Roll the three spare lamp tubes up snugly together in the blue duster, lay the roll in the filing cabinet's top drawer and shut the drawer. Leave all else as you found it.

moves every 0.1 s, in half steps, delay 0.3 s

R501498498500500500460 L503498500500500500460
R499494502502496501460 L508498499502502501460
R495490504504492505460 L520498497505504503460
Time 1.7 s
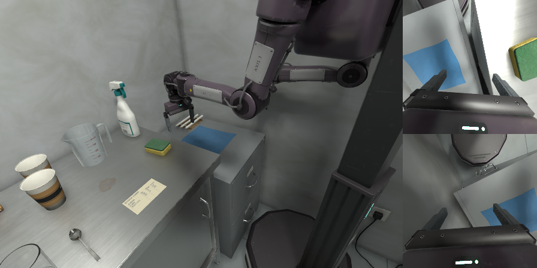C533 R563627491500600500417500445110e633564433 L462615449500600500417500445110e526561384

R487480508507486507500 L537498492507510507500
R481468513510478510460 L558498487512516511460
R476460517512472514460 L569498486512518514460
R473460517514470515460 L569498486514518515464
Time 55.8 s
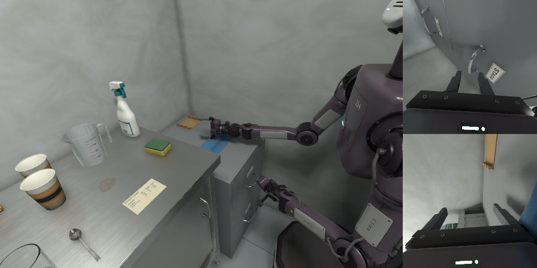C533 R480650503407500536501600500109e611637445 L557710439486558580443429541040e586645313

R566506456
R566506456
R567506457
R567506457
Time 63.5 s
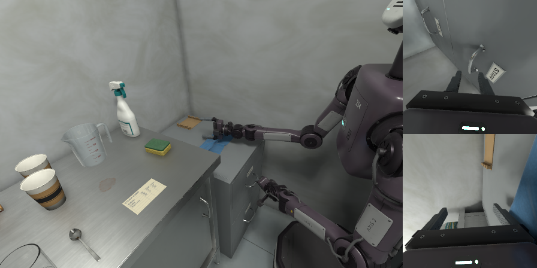C533 R483650501407501537501600500109e615640441 L557710439486558580443429541040e586645313

R524500483
R515502489
R509502494
hold
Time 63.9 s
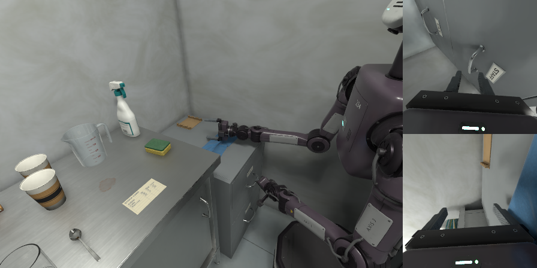C533 R490650497407501537501600500109e622643436 L557710439486558580443429541040e586645313

hold
hold
R501490498
R504482498500500497496
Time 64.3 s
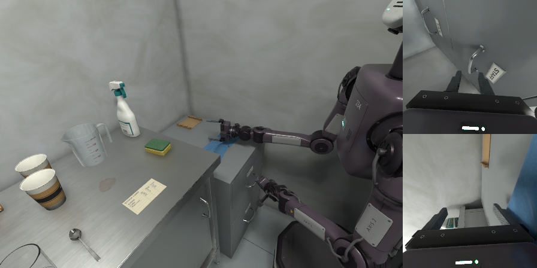C533 R492650496407500537500600500109e624644435 L557710439486558580443429541040e586645313

R514484500495504489500
R526494501489508477500
R534502500486510471500
R539508501485512470496
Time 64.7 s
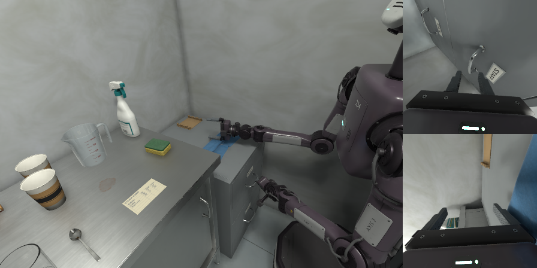C533 R492648496407503537503600499110e624644435 L557710439486558580443429541040e586645313

R540514499486514468500e501502481
R540514499486514468496e496500485
R541514497484512467500e493498495
R542514500484512467496
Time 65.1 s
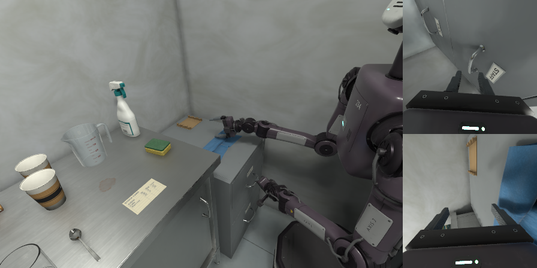C533 R500650496414527543524596487101e627645431 L557710439486558580443429541040e586645313

R542512500483512468500
R541512497480510469496
R540512496480510469500
R537514497480508469496
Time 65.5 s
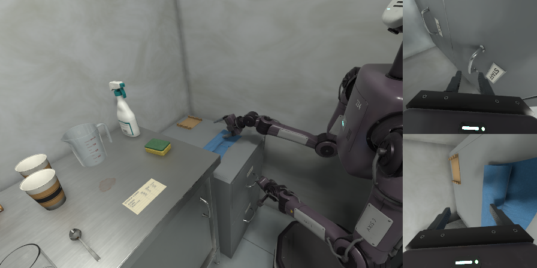C533 R509653496428552546545585474093e627645430 L557710439486558580443429541040e586645313

R537514497478506469500
R538512495475506470496
R536510494475506470500
R536512494476504471496
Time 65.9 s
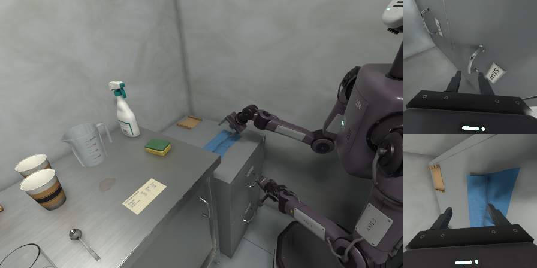C533 R519657496448576539563565456085e624643437 L557710439486558580443429541040e586645313

R536512494476504471500
R537510492475506470496
R537510492475506470500
R535508493478504472496
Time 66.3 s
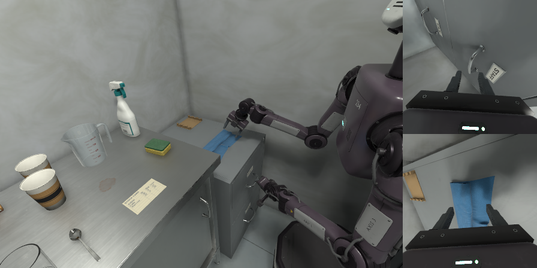C533 R525659495466590526572543445077e620641442 L557710439486558580443429541040e586645313

R526506494483504478500
R518502496488502486496
R510500497493502493500
R504498498500500497496
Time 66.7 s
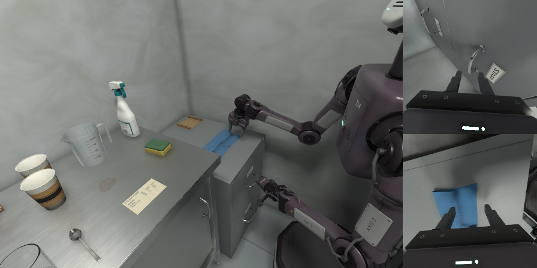C533 R533662494487599511576517437069e615638447 L557710439486558580443429541040e586645313

hold
R501498498500500500496
hold
R500498497500500500496
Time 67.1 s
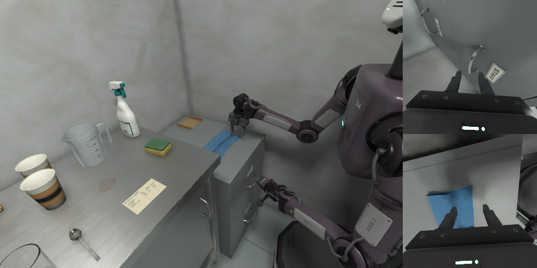C533 R535662493492599507576510436061e613637449 L557710439486558580443429541040e586645313

hold
R501498498502500501496
hold
R501498498500500500496
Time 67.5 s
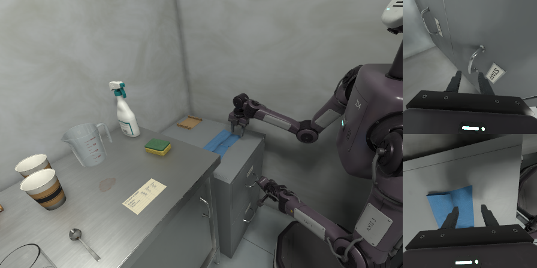C533 R534662493492599507576510436053e613637449 L557710439486558580443429541040e586645313

hold
R501498498500500500496
hold
R501498498500500500496
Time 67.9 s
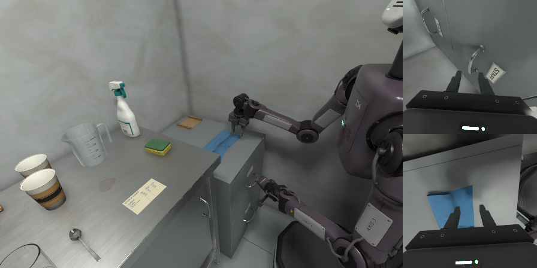C533 R535662493492599507576510436045e613637449 L557710439486558580443429541040e586645313

hold
R501498498500500500496
hold
R501498498500500500496
